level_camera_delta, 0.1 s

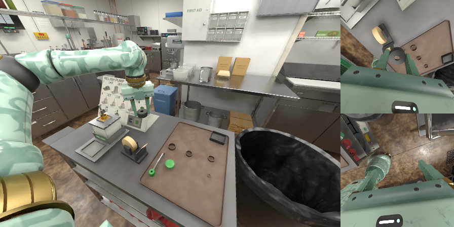R 521 199 -91, 0 100 0, 85 0 -52, 110. L -120 263 403, 1 100 1, 95 -1 31, 42. Base. Head 31 34. Camera 496, 0 56 83, 100 0 0

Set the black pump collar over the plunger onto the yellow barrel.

R500500500500500500500 L460494513499482500496 E499500
